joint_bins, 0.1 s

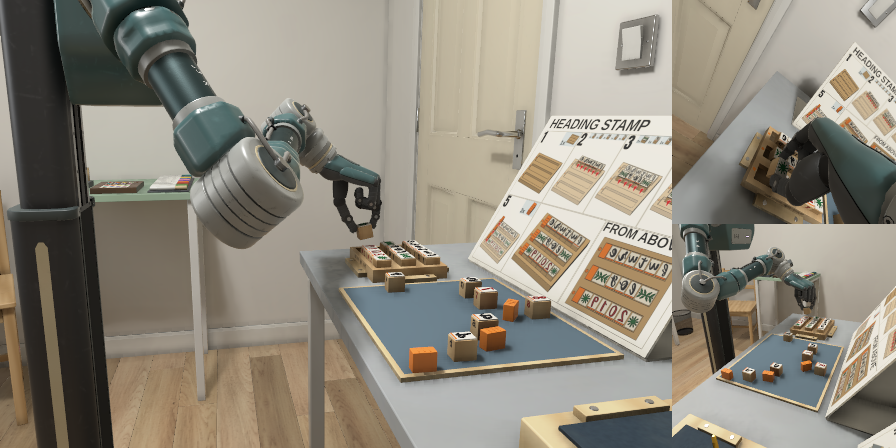R joints 29 35 -67 130 -3 -90 71, 425 -21 72, 17 2 -98, 99 1 17, 11, tips 15 28 124, 15 63 125, 6 45 63, -10 42 56, -22 42 51. Torso joints 728. Base. Camera 196 -936 263, 19 96 -20, 98 -19 0

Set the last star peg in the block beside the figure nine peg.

127 127 127 125 126 130 129 0 128 128 128 128 128 128 128 128 128 128 128 128 128 128 128 128 128 128 128
